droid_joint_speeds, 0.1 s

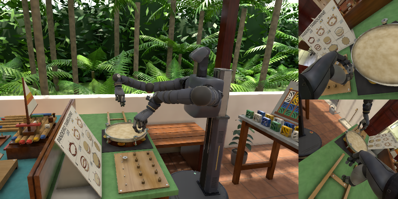R joints 72 33 -46 61 97 -103 -74, 597 -225 128, 0 0 -100, -20 98 0, 38, tips 15 20 124, 24 73 125, 6 73 125, -10 40 66, -22 39 59. L joints 113 54 -118 125 57 -75 94, 505 231 101, 0 0 -100, -96 -29 0, 16, tips 14 -30 124, 24 -62 126, 6 -61 125, -10 -42 56, -22 -42 51. Torso joints 607. Base. Camera 652 1300 581, -17 -95 -26, -99 17 4

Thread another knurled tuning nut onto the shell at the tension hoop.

[0.00, 0.00, 0.00, -0.01, 0.00, 0.00, -0.01, 0.60, 0.000, 0.000, 0.000, 0.000, 0.000, 0.000, 0.000, 0.000, 0.000, 0.000, 0.000, 0.000, 0.000, 0.000, 0.000, -0.12, -0.71, 0.22, 0.20, 0.16, -0.63, 1.01, 0.99, 0.000, 0.000, 0.000, 0.000, 0.000, 0.000, 0.000, 0.000, 0.000, 0.000, 0.000, 0.000, 0.000, 0.000, 0.000, 0.003, 0.000, 0.000, 0.00]
